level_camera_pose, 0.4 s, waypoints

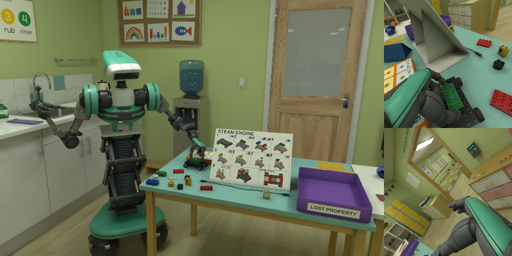R -724 267 1536, 98 9 -18, -18 -1 -98, 96, tips 15 -12 123, 21 106 124, 4 106 125, -13 107 122, -28 104 102. L 31 605 1708, -20 91 -35, -85 1 52, 38, tips 18 -11 125, 15 -83 125, 6 -45 63, -10 -43 56, -22 -42 51. Base. Camera 655, 0 23 97, 100 -1 0
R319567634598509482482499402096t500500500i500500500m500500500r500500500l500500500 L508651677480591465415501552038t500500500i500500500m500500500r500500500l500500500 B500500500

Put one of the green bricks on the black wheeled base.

L508651677480592465415501552042t503503500i498496500l501501500
